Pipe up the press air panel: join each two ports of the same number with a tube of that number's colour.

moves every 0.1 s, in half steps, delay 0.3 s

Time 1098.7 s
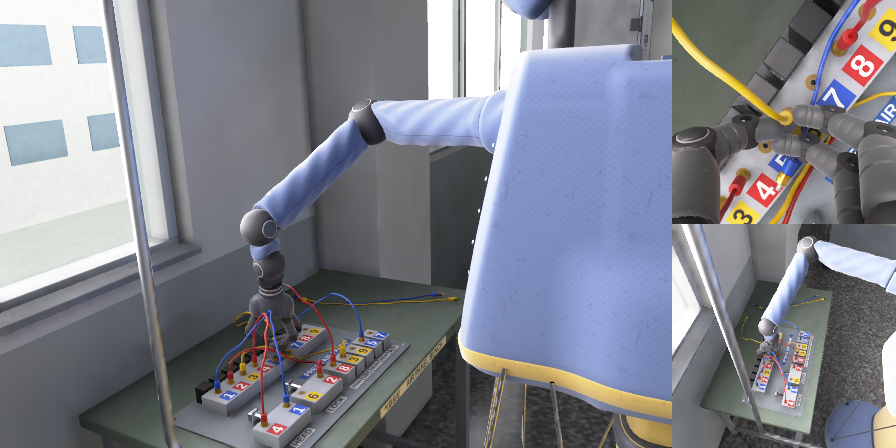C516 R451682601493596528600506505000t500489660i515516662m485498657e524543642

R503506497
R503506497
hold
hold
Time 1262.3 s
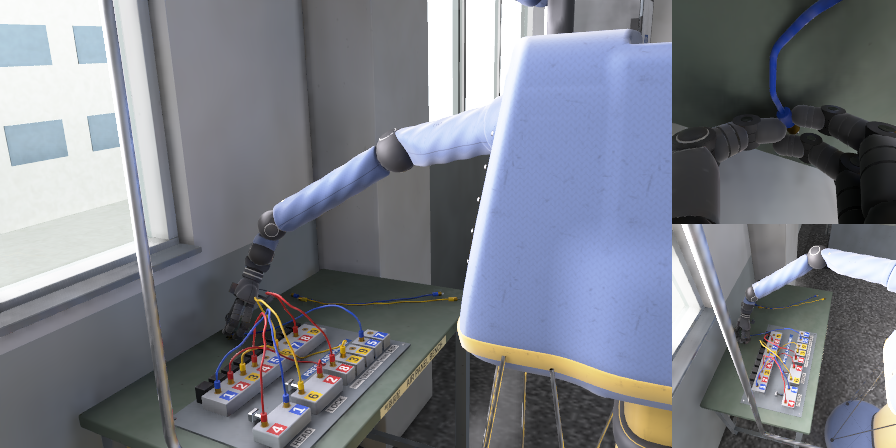C516 R413692640463585462541478411000t500490658i515515660m485500656e542561651

R514440491525454486500t500507495i500489495m500499499
R519456494526450488500i500488494
R524474495527448492500t500509494m500497498e446464460
R525484494527446494500e461486470
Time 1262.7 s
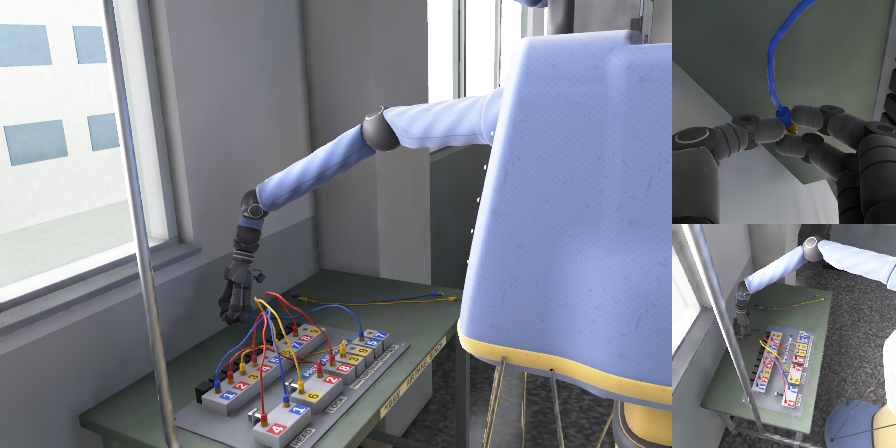C516 R415679639481593468564487424000t500489658i515515661m485502657e531544647

R527490492526446496500e473496479
R529492491527446498500e483490486
R525484494526446502500e497482497
R529492491526446504500t500507495i500489494m500499499e508486506
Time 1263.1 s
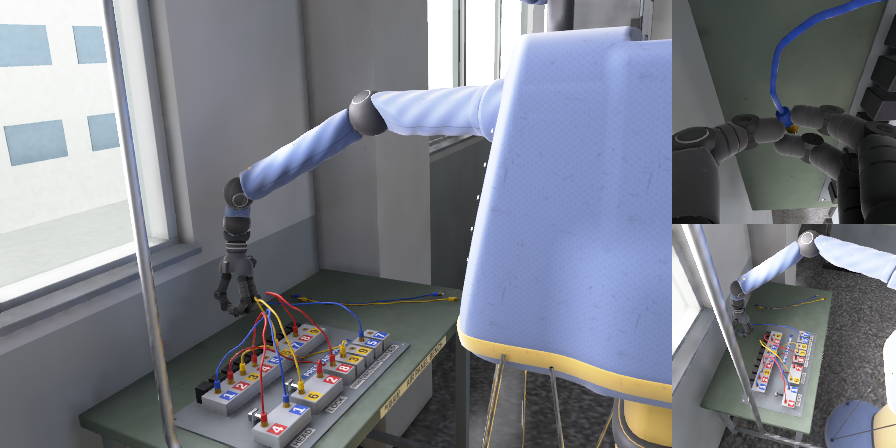C516 R421676639495598482589496454000t500489658i515515660m485501657e525537642

R529488493525446507500t500508495i500488494e522492518
R529488493522448510500t500505497i500491496m500501501e531488524
R535498491521450512500i500490495m500500499e537484526
R540508486519452515500t500507495m500499499e553504536
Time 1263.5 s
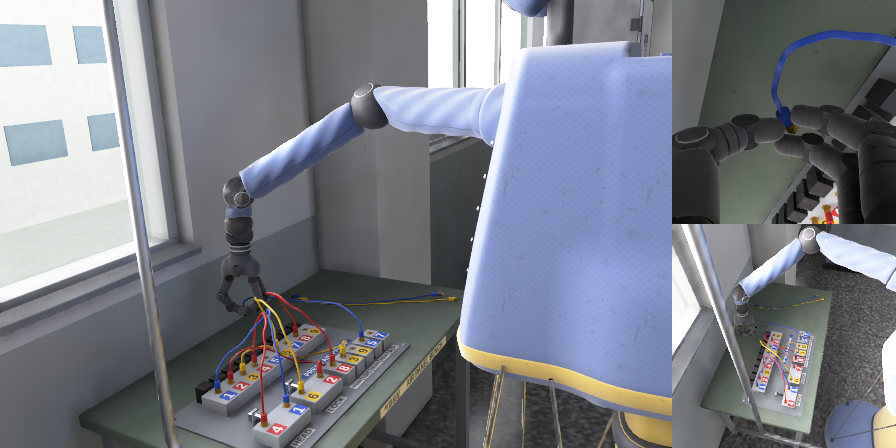C516 R427673638494600500600506495000t500489658i515515660m485501657e529532645

R547514483515456516500t500508495i500488494m500498499e576532548
R549514483512460517500m500497499e585542551
R548520481509466514500e575536540
R533508486506474513500
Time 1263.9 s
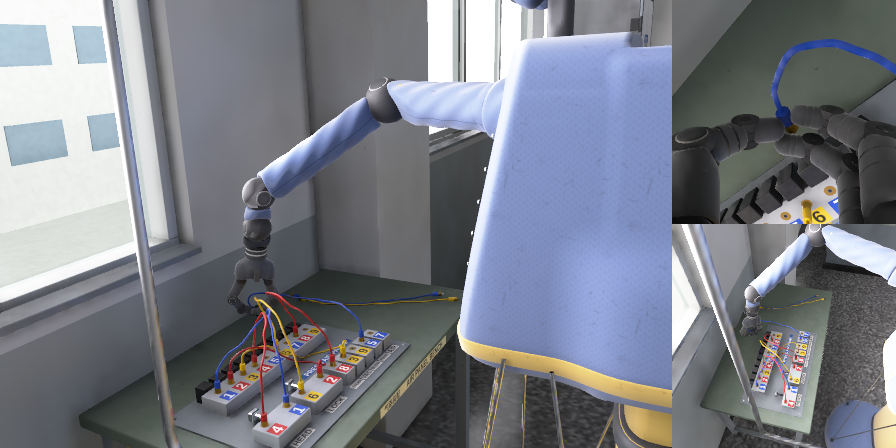C516 R435674637481598510593515533000t500489658i515515660m485502657e541531654

R522510485505484509500
R510504491501494504500t500507495i500489494m500499499
Rt500504497i500491495m500501500
Rt500502498i500493496m500503501
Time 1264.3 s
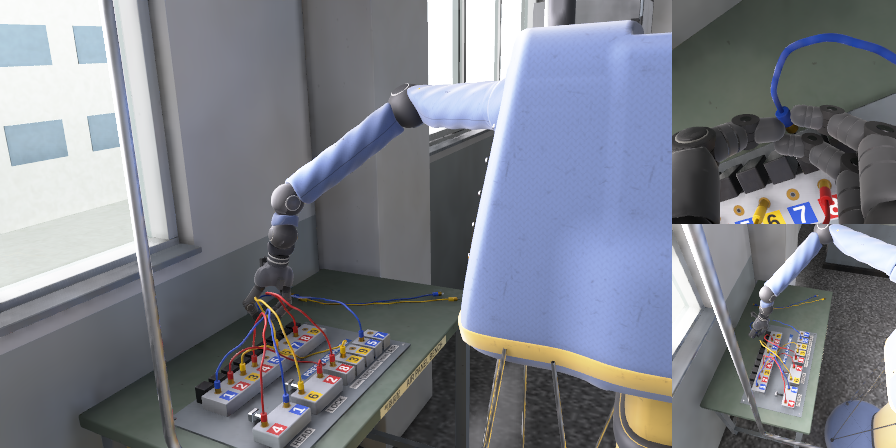C516 R443678634470595510583520552000t500489658i515515660m485501657e554536660

hold
hold
Ri500493497
R502494499
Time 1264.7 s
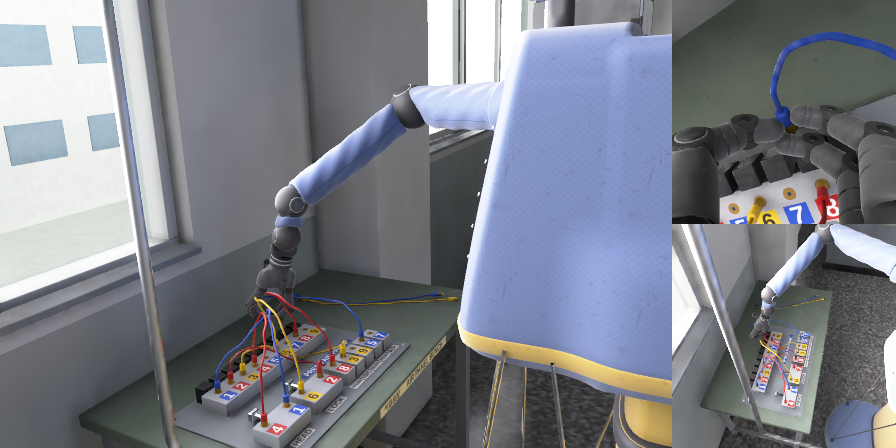C516 R443678634470595510583521553000t500488658i515514660m485503658e554536660

hold
hold
hold
R512514492
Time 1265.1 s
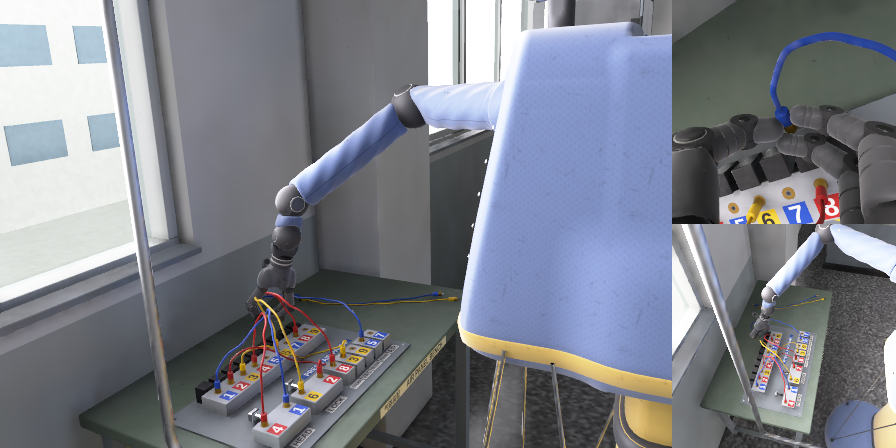C516 R443678634470595510583521552000t500488658i515514660m485504658e555536660

R524528484
R522522485
R514508490
R508502491
R506498492
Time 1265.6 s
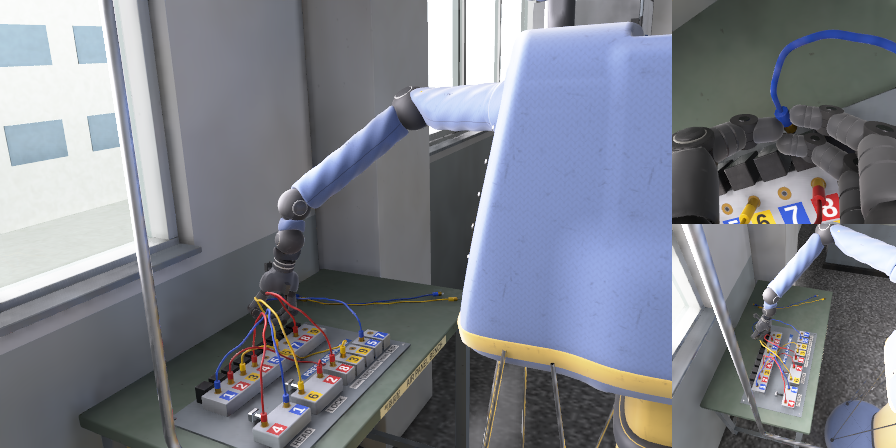C516 R446682632470595510583520552000t500488658i515514660m485504658e556538661

R508496493t500504498i500493496
R508498493t500505498i500492496m500499500
R508498493t500504498i500493496
R512498492t500505497i500492496
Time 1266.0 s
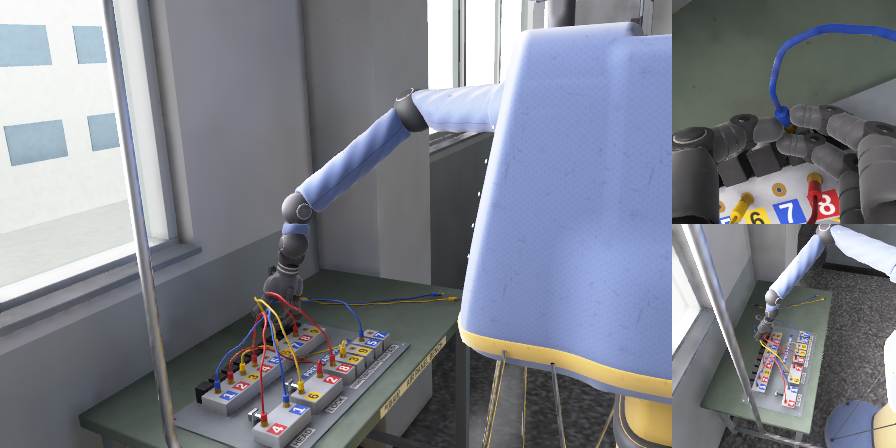C516 R448683631470595510583521552000t500488658i515514660m485504658e557538661

R512494492t500507496i500491495m500499499
R512492490t500509495m500498499
R510492491t500510494i500490494m500497498
R510494493t500509494i500490495m500498499
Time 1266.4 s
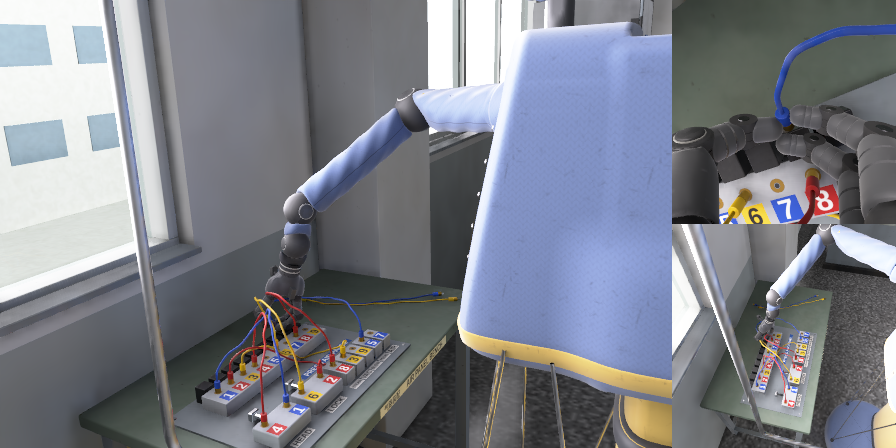C516 R449683630470595510583521552000t500487659i515514660m485503658e558538662

Rt500510493i500489494
Rt500511493i500488494m500498499
hold
hold
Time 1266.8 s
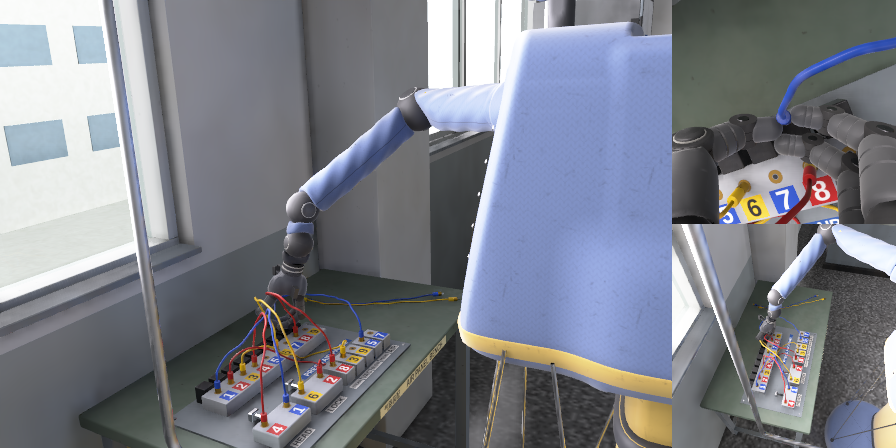C516 R451682629470595510583521552000t500487660i515515660m485501657e559538662

hold
Rt500513491i500486493m500497498
Rt500520485i500481488m500491494
Rt500522483i500479487m500490493
R505498496t500524483i500477487m500489493
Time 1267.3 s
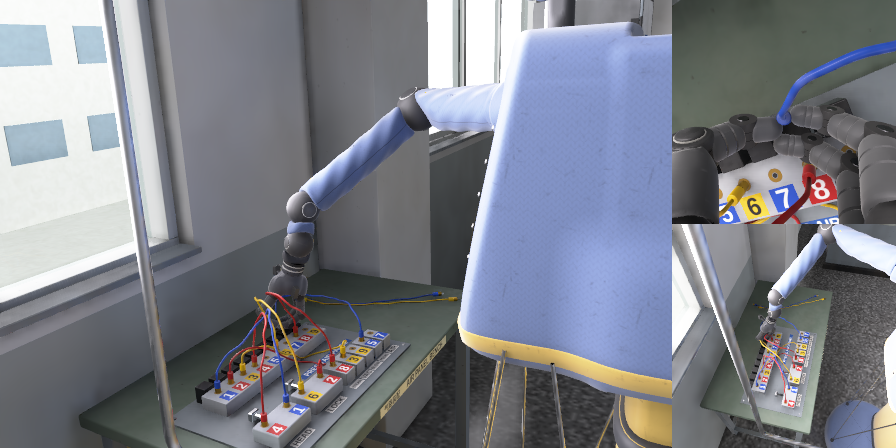C516 R451682629470595510583521552000t500487660i515515660m485501657e559538662

hold
hold
Rt500524482i500476485m500489492
hold
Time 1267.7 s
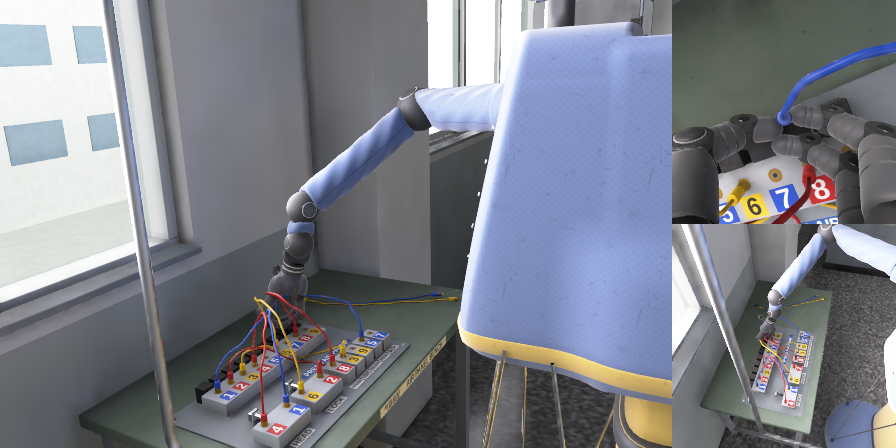C516 R451682629470595510583521552000t500488660i515515661m485499656e559538662

R506498498
R506496498
R504492499
R503486497
R499480496
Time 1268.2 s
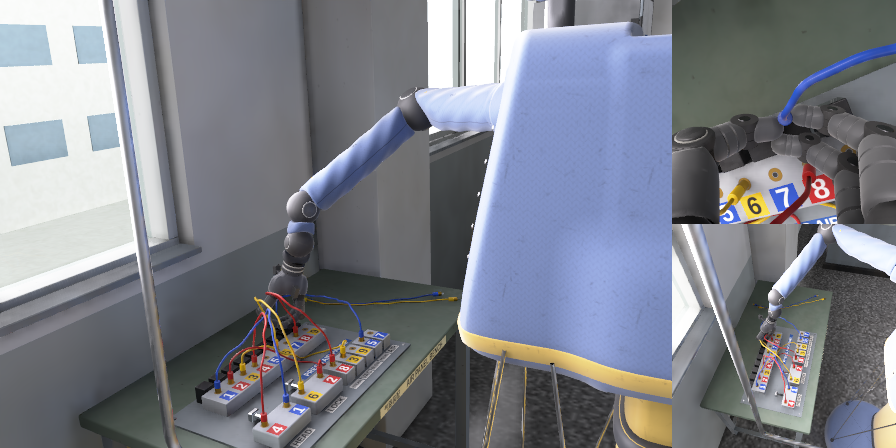C516 R451681629470595510583521552000t500488660i515516661m485498657e559538662

R479474500503502495500
R453472502503506489500
R427472493502516487500
R416472478502528487500t500522484i500477487m500491493
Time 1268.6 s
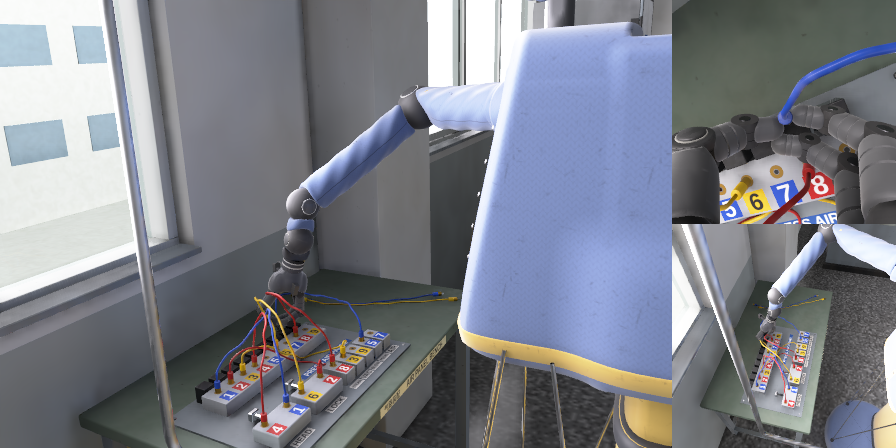C516 R450678629471595510583520552000t500488660i515516661m485499657e557536662

R423480455501540489500t500524482i500475485m500489492
R440490435501544496500
R472496429506536500500
R500500433512526505500
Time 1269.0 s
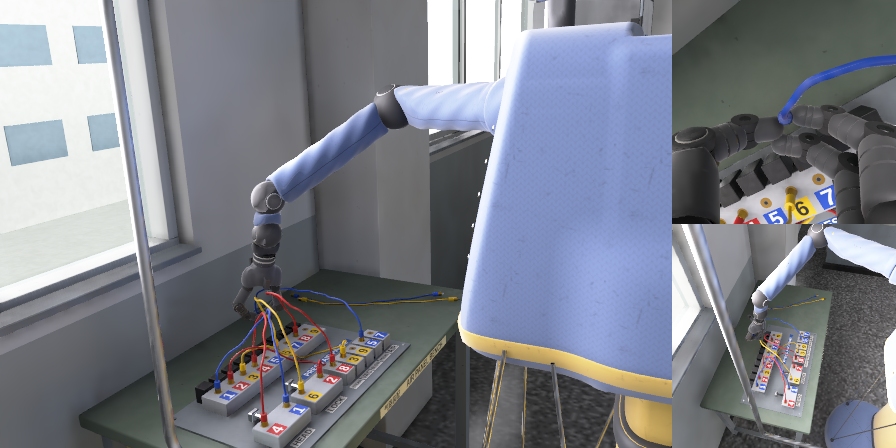C516 R433674625483597515593511534000t500488660i515516661m485499657e536536650

R516502438514516506500
R525502446516510505500t500523482i500476487m500490492
R528504447516508505500t500520485i500479489m500492494e461496468
R526506448514508504500t500517488i500481491m500495496
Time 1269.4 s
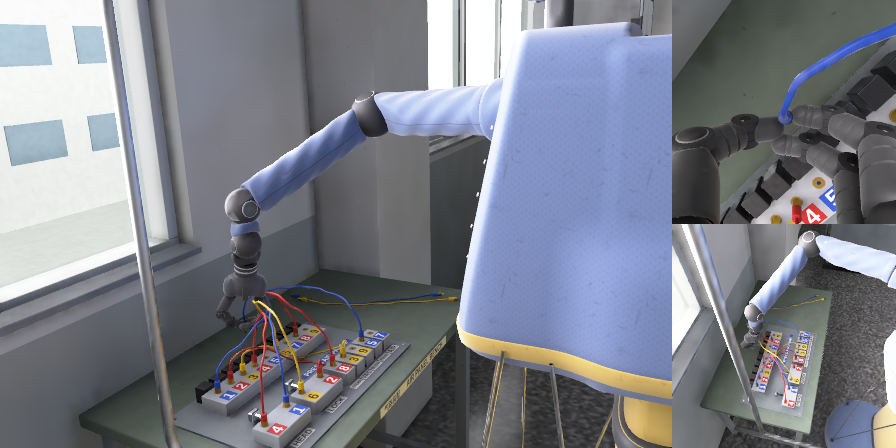C516 R431674611484596525598512514000t500488660i515516661m485498657e525539642

R523504451513506502500t500514490i500484493m500497498
R521502460511506503500t500512491i500485493m500498498
R514500477507504502500t500515490i500483492m500496497
Rt500512491i500485493m500497498
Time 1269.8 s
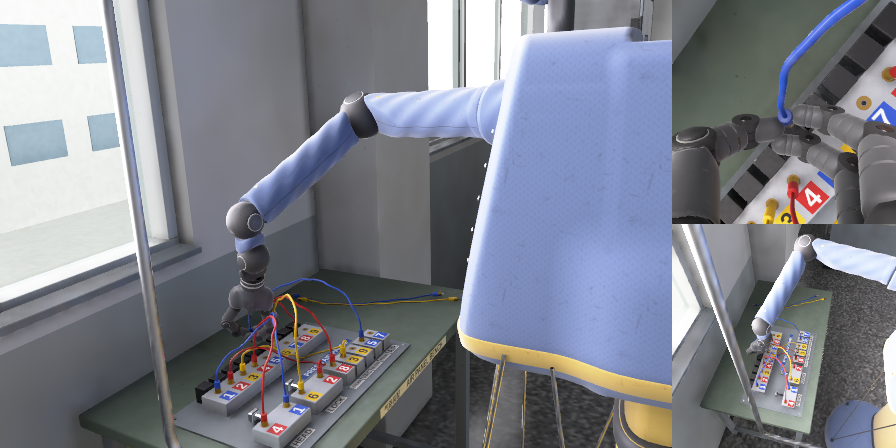C516 R436675601482592536598515511000t500489660i515516662m485499657e517538636

Rt500515490i500483492m500495497
Rt500517488i500482491m500494496
Rt500519486i500480489m500492494
Rt500521484i500478488m500490493
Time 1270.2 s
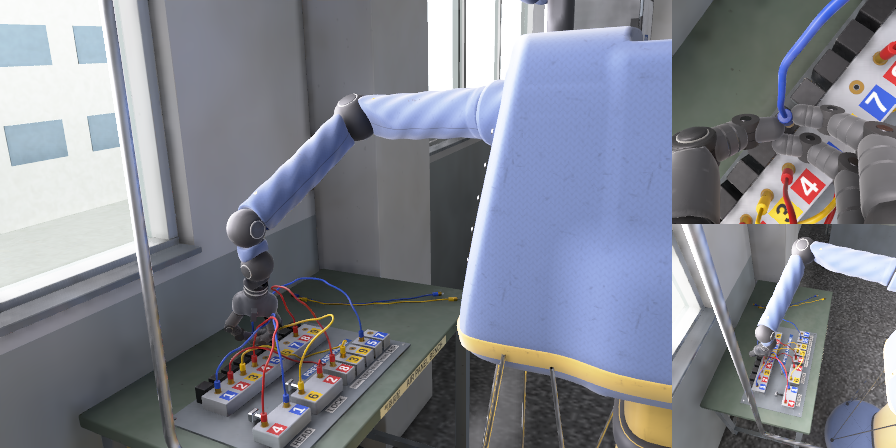C516 R438676598482590539598516509000t500489660i515515662m485499657e515539634

R501498496t500523482i500476486m500489492
R501498496t500524481i500475486m500488491
R501498496
hold
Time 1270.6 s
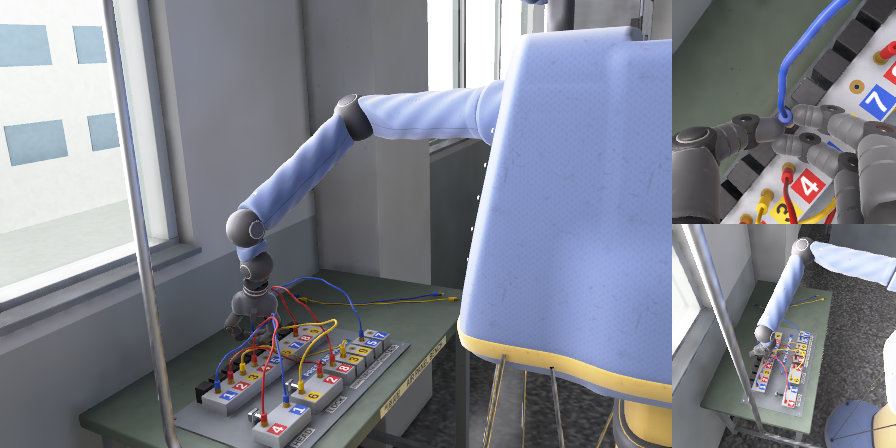C516 R438676598482591539598515509000t500489660i515516662m485499657e515539634

hold
R514502485509502501500
R528508475518504503500
R534512467522504504500
R530512470522504504500
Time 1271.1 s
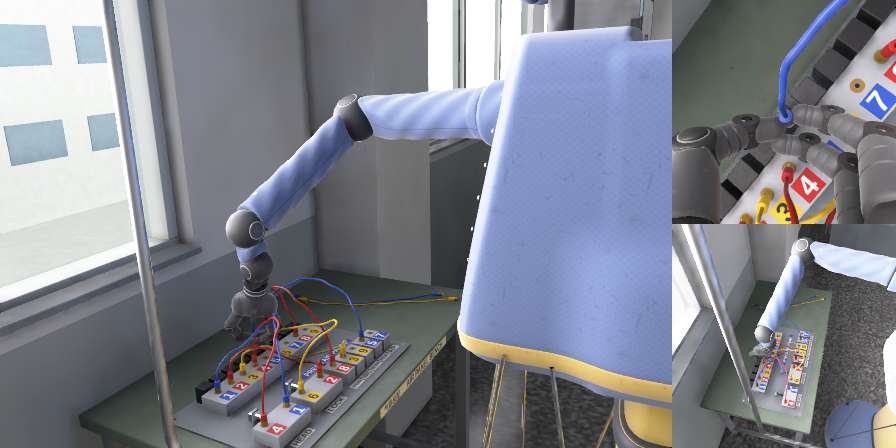C516 R438676598482590539598516509000t500489660i515516662m485499657e513540632

R519514481516502503500e447484439
R510516493
R503508497t500522483i500476487m500490493
Ri500477487
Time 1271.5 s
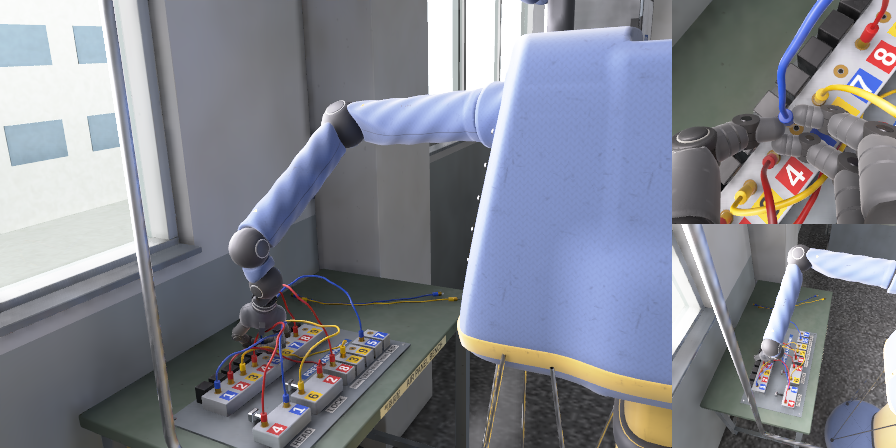C516 R445679592480583552598517509000t500489660i515516662m485499657e503540621

Rt500518486i500479489m500493494
R501496496502500499500t500515489i500482491m500495496
Rt500512491i500485493m500497498
hold
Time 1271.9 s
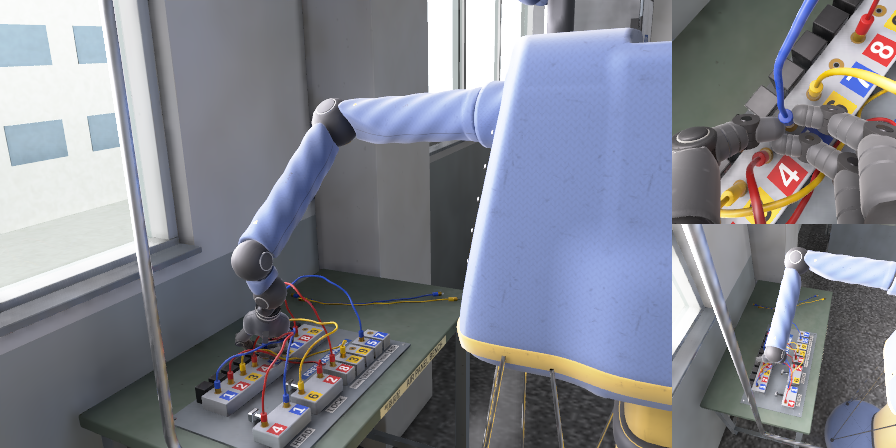C516 R445681592480582553598517510000t500489660i515516662m485499657e502540619

hold
hold
R501498497
R501502497
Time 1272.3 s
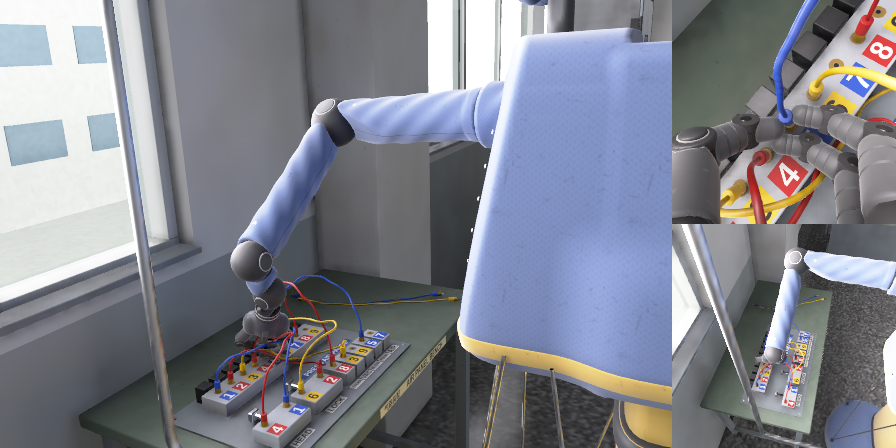C516 R445681592480582554598517510000t500489660i515516662m485499657e501540618

R501506497
R501504497
R501502497t500514490i500484492
Rt500516489i500482491m500494496
R499502496t500518488i500481490m500493495
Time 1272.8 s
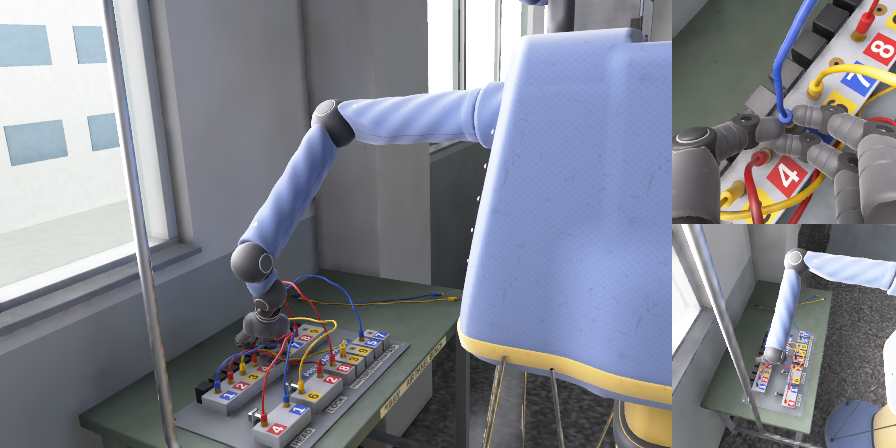C516 R445682592480582554598517510000t500489660i515516662m485499657e501541618

R501502497t500520486i500479489m500491494
Rt500521484i500477487m500489493
R503502497t500523482i500476485m500488491
hold
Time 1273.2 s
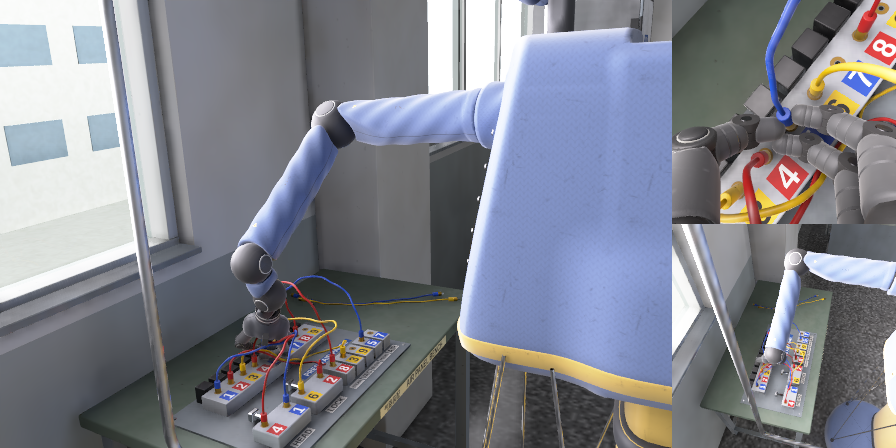C516 R445682592480582554598517510000t500490659i515515662m485499657e501541618

R503504497
hold
hold
R505500496
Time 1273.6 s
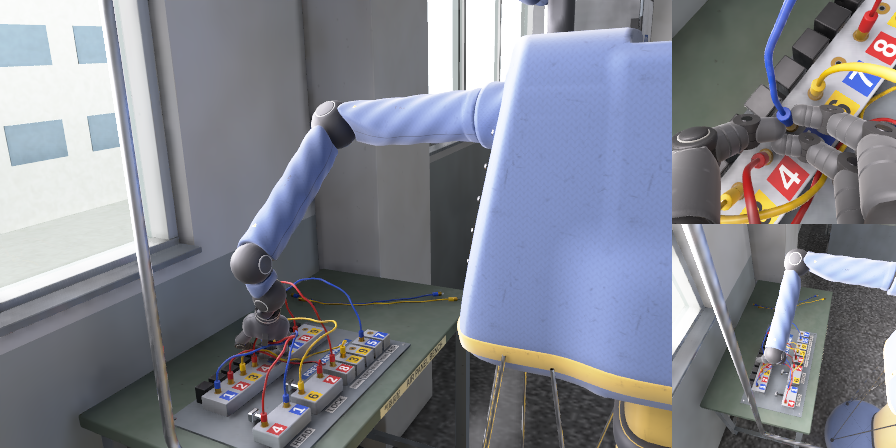C516 R445682592480582554598517510000t500490659i515515662m485498657e501541618

R505494494
R505492494
R503490495t500521484i500477487m500490493
Rt500518486i500479488m500492494
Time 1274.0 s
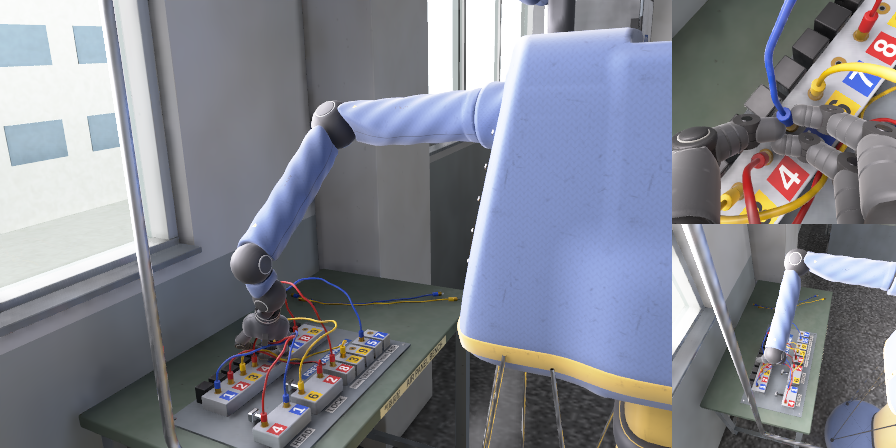C516 R445682592480582554598517510000t500490659i515515662m485498657e501541618

R501496497t500515489i500482491m500495496
Rt500512492i500485493m500497498
Rt500511492m500498498
R501494497
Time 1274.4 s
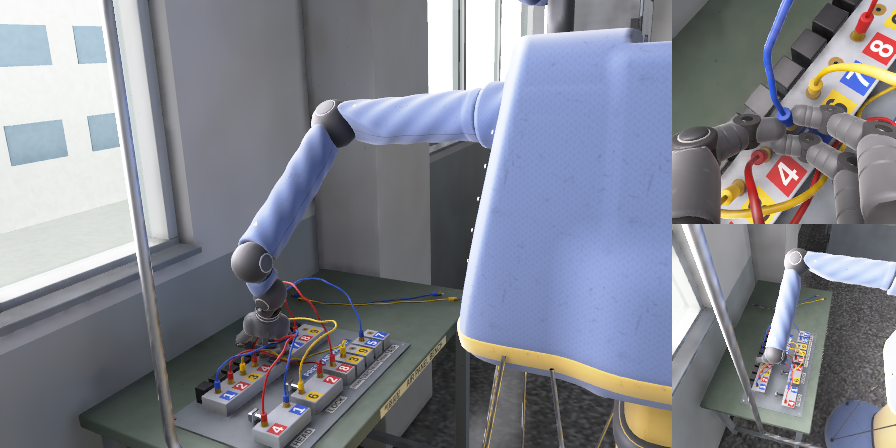C516 R446681591480582554598517510000t500490659i515515662m485498657e501541618

R497482499498498501500
R492470500496494499500
R477474507487482500500
R460484512479468500500
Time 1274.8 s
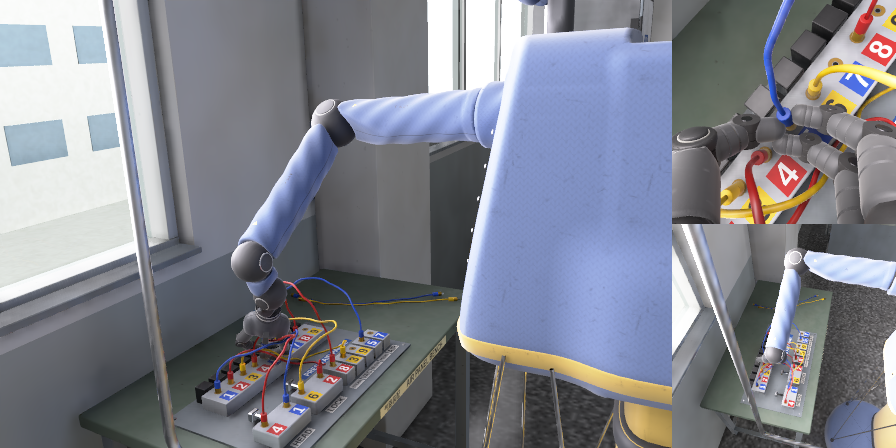C516 R445680592480582553598517510000t500490659i515515662m485499657e502539619

R451488517475462501500t500514491i500484492m500495497e577476581
R450490520475460499500t500516489i500482491m500493496
R445492525475458495500t500518487i500480489m500492494
R444496530477460494500t500520485i500478488m500490493
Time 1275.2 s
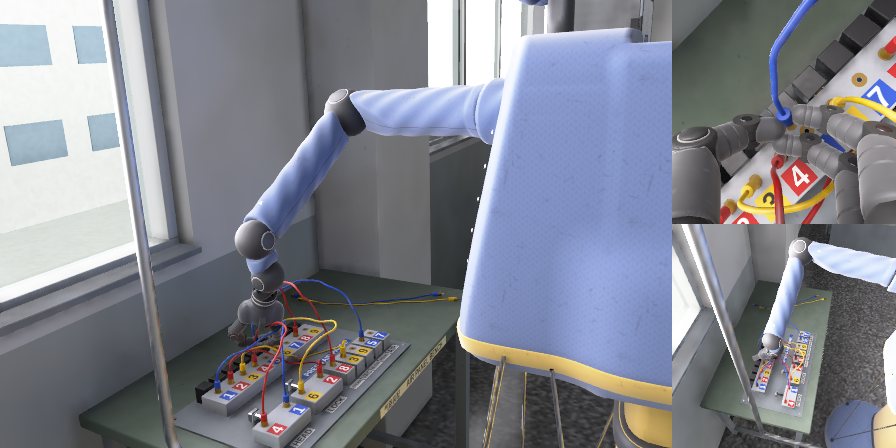C516 R437677594472588538594519527000t500490659i515515662m485499657e513534632

R454502529482470495500t500522483i500476486m500488492
R466502525486478496500t500523482m500488491e519504515
R481500512491488499500e509504508
Rt500521483m500489492
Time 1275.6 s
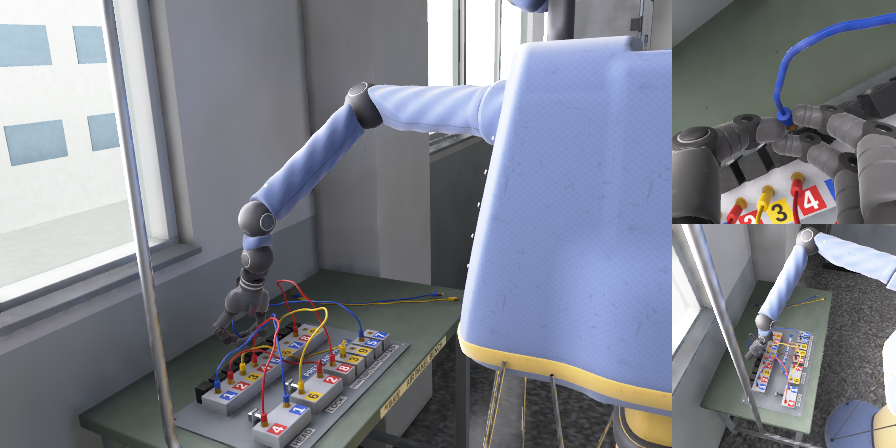C516 R426677600469594515585520549000t500490659i515515662m485499657e524532641

Rt500518486i500479488m500492494
Rt500515489i500482490m500494496
Rt500512492i500484493m500497498
Rt500511492i500485493
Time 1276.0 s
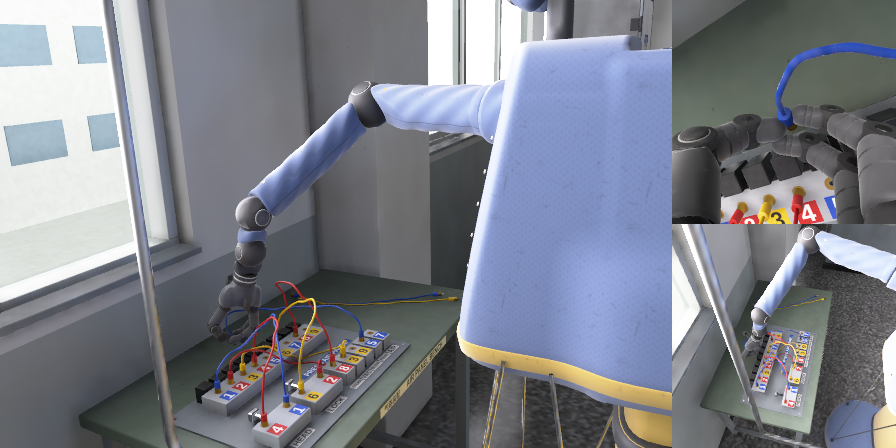C516 R424678601470595510583521552000t500490659i515515662m485499657e525532642

Rt500511493m500498498
R508504493t500509494i500487494m500499499
R517510488t500508494i500488494
R521514487t500508495i500489495m500500499
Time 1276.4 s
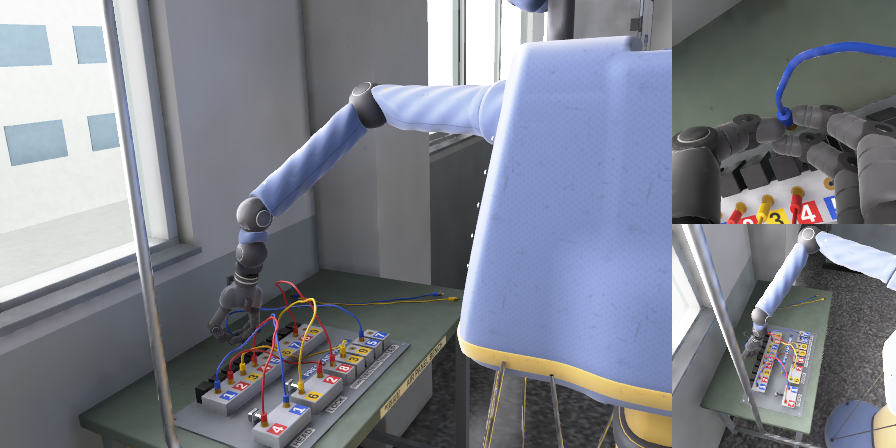C516 R424678602470595510583521552000t500490659i515515662m485499658e525532642

R521512487t500507495e509526508
R517510488e511534509
R512506492501498497500i500490495m500499500e511532509
R507498496m500500501e508520506
